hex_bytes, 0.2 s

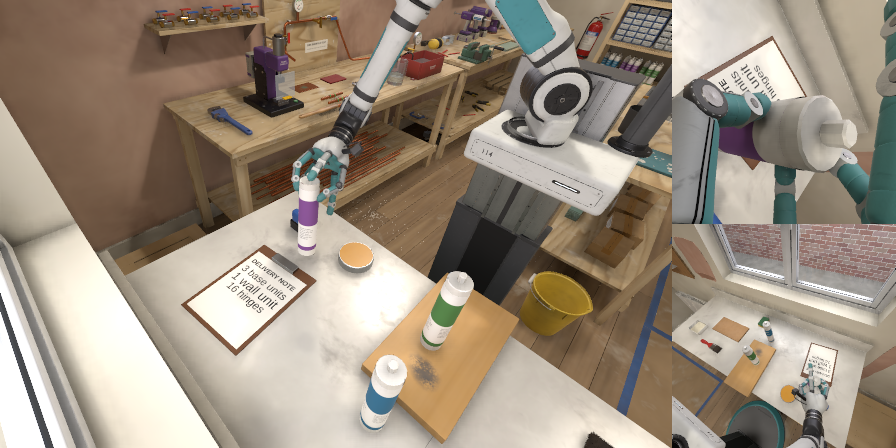R -30 489 653, -42 51 -75, -88 -1 48, 43, tips 0 -29 146, 97 -32 141, 15 26 146, -16 24 145, -98 -32 140. Camera 708, 5 67 74, 100 -7 0

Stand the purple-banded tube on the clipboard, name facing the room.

8B581E82E6657D78EFD278008008007EF80780E8087F17FF80080080083280E81C
